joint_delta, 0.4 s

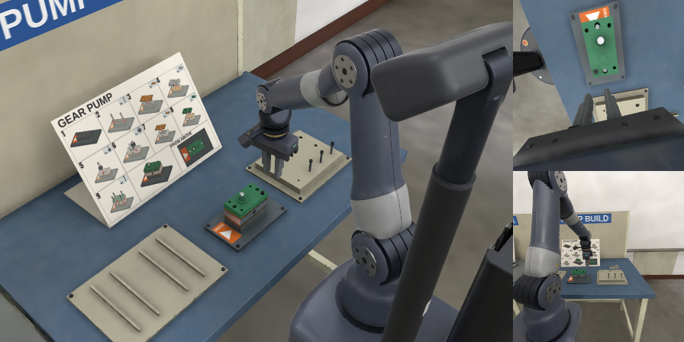R joints 14 26 99 0 55 69, 440 -98 137, 0 0 -100, 99 11 0, 23. Torso joints 535. Base. Camera -222 700 1081, 49 -55 -67, -74 -68 2

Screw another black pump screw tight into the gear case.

R586527460502513016500 B500500500
